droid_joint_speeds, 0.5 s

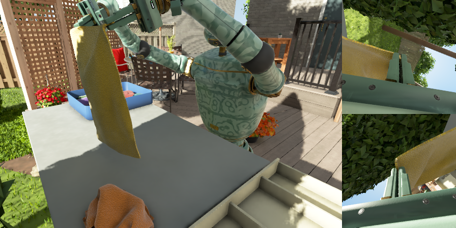R joints 128 21 -63 52 -107 67 80, 773 -99 1239, 72 61 -33, -41 -1 -91, 3. L joints 132 18 -68 62 82 -87 -25, 767 133 1246, 91 -9 -41, 41 1 91, 3. Torso joints 151. Base. Camera 975 620 1232, -58 -72 -39, -78 62 1

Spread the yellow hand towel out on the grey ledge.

[0.00, -0.15, 0.05, -0.29, 0.03, -0.17, -0.23, 1.00, -0.04, -0.08, 0.00, -0.19, -0.24, 0.30, -0.17, 1.00, 0.000, 0.000, 0.000, 0.000]
